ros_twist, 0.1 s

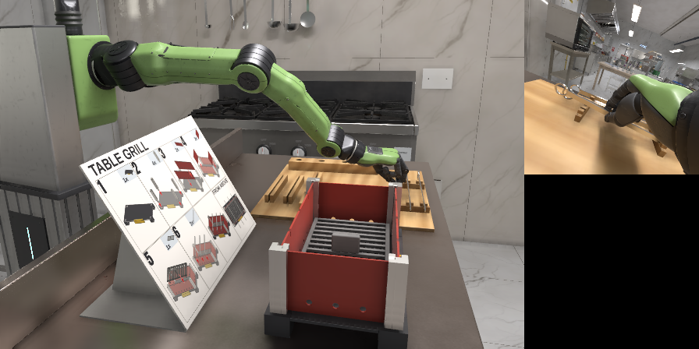R 373 -803 919, 37 -33 -87, 18 -89 42, 0, tips 16 40 125, 24 54 126, 6 53 125, -10 41 57. Base. Camera -857 -1016 1318, 85 43 -30, 45 -89 -2

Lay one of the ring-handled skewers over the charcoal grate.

twist: {linear: {x: -0.003, y: 0.012, z: 0.079}, angular: {x: 0.00, y: 0.05, z: 0.01}}
gripper: {position: 0.000}
thumb: {thumb_x: 0.000, thumb_y: 0.000, thumb_z: 0.000}
index: {index_x: 0.000, index_y: 0.000, index_z: 0.000}
middle: {middle_x: 0.000, middle_y: 0.000, middle_z: 0.000}
ring: {ring_x: 0.000, ring_y: 0.000, ring_z: 0.000}
cmd_vel: {linear: {x: 0.000, y: 0.000}, angular: {z: 0.00}}
